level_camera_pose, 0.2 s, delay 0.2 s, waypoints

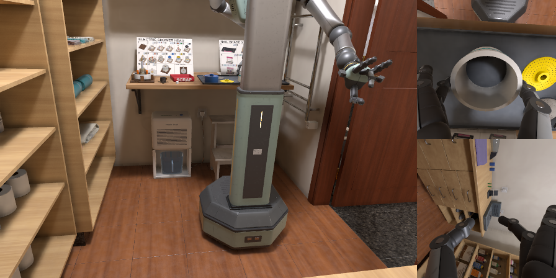R 504 175 892, -13 30 -95, 11 -95 -31, 44, tips 0 -31 145, 23 102 129, 0 30 147, -23 102 129. L 285 294 2042, 0 100 -1, -99 0 -14, 114, tips 0 67 146, 23 -95 135, 0 -65 147, -23 -96 134. Base. Camera 1220, 1 37 93, 100 -4 0
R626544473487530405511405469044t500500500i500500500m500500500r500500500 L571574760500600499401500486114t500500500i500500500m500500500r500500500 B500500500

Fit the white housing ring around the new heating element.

R626544473488531406510406468045t500499500m500500499r500499501 L568568760500600499401500487099t500489502i500511507m500519502r500509506
